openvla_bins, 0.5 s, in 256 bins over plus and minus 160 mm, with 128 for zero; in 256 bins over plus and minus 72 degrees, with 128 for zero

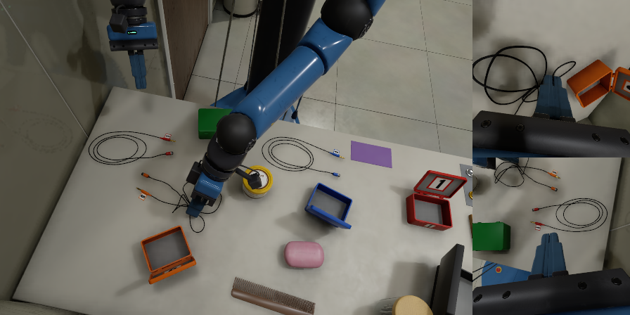R -214 -169 711, 1 88 48, -98 11 -19, 0. L -95 116 712, -42 72 55, -14 55 -83, 1. Base. Camera 714, 8 -46 -89

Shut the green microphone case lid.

129 127 126 128 128 128 13 129 126 125 128 128 128 41 128 128 128
